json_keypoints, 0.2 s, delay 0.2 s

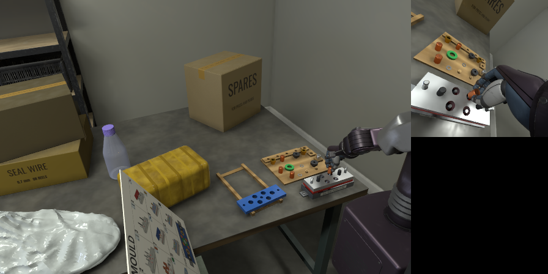R 483 -160 75, 4 0 -100, 99 -12 4, 8, tips 12 29 104, 20 51 106, 5 49 105, -9 36 47, -18 35 42. Base. Camera -256 405 741, 84 -14 -52, -20 -98 -7
{"arm": {"points": [478.8, -160.3, 195.4, 469.4, -158.3, 74.9, 497.6, -161.6, 76.0], "thumb": [11.8, 28.9, 104.4], "index": [20.0, 50.7, 105.7], "middle": [5.0, 49.1, 104.8], "ring": [-8.7, 35.6, 46.8], "little": [-18.4, 35.4, 42.3]}, "base": [0.0, 0.0, 0.000]}

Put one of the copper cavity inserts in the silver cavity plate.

{"arm": {"points": [478.0, -160.1, 191.4, 472.7, -159.5, 71.1, 492.6, -161.8, 71.8], "thumb": [15.0, 45.9, 98.3], "index": [17.5, 38.0, 100.8], "middle": [4.7, 42.6, 102.0], "ring": [-8.8, 35.7, 46.6], "little": [-17.9, 35.0, 42.8]}, "base": [0.1, 0.0, 0.000]}
